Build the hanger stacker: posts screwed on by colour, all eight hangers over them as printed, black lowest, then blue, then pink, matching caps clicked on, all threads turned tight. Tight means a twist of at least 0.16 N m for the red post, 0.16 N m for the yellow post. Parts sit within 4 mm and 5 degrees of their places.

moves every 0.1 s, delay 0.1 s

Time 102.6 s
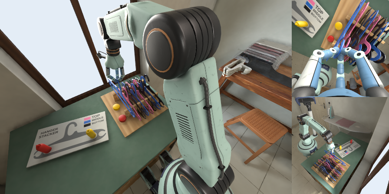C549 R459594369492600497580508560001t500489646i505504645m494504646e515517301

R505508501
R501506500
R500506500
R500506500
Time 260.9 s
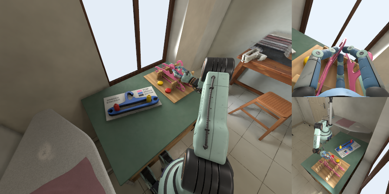C549 R559624434432492573573499568011t500487647i511507647m488507647e571560343

Rt500500499i495497500m505497500
Ri494496499m500499499
Rt500507496i493495495m507495495
Rt500513495i489493492m512493492
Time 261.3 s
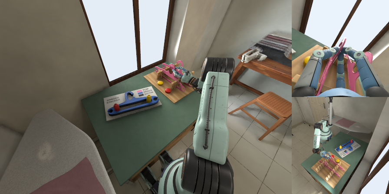C549 R559624434432492573573499568005t500487647i507505648m492505648e571560343

Rt500517493i486491489m517490489
R500499500i485490489
R500497500
R500493500
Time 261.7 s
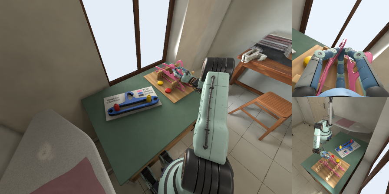C549 R559624434432492573573499568001t500490647i505505646m494505646e571560343

R500483500
R500473500
R499461502
R497453504
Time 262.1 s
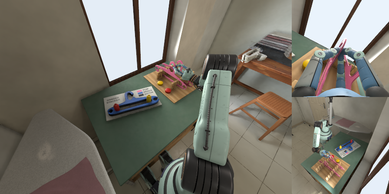C549 R559616434432492573573499568001t500490647i505505646m494505646e570555341

R493447509
R488446514500500499500
R483447519498501498500
R479453521497502496500
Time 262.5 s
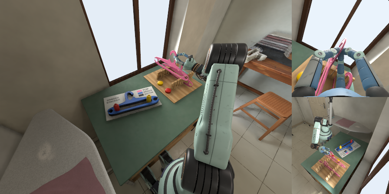C549 R556594438432492573573499568001t500490647i505505646m494505646e565542335

R474465519494504491500
R471478517491508486500
R466493514490512482500
R462507511489514479500
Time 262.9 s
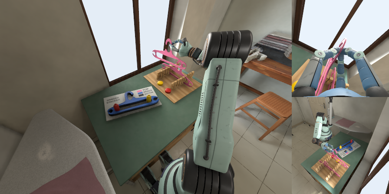C549 R545579447437508577577495564001t500490647i505505646m494505646e555531328

R457515510490515478500
R453519509491515478500
R449521508492515479500
R447521506492515481500
